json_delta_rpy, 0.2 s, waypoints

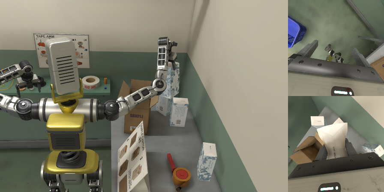R 449 -594 525, 20 -34 -92, -61 -77 15, 50. L 333 291 385, 18 11 -98, 50 -86 0, 110. Base. Camera -1164 -247 1400, 82 -10 -56, -7 -100 7

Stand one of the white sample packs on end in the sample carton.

{"right": {"position": {"x": 31.8, "y": 55.0, "z": 25.1}, "rotation": {"roll": 1.8, "pitch": -1.3, "yaw": 11.5}, "grip": 0.44}, "left": {"position": {"x": -0.4, "y": 0.1, "z": 0.3}, "rotation": {"roll": 0.0, "pitch": -0.1, "yaw": 0.0}}, "base": {"forward": -0.1, "left": 0.0, "turn_left": 0.0}}
